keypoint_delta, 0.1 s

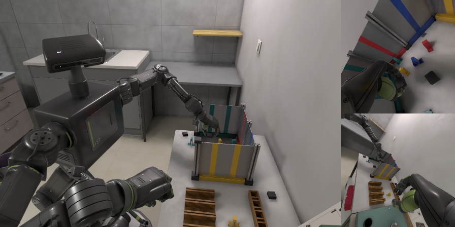R -36 456 369, 23 94 25, 63 -34 69, 17, tips 15 31 124, 24 63 125, 6 63 125, -10 40 66, -21 40 59. L 218 715 999, 3 98 22, -99 0 12, 24, tips 15 -28 124, 23 -67 125, 6 -66 125, -10 -40 63, -21 -39 57. Base. Camera 793, 0 50 87, 100 0 0

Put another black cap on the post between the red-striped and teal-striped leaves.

R500500500497502497503499503t500499500m500500500r500500500l500500500 L527454506514500498485500502t505459480i498521493m499521490r500500498l501499497 B500500500
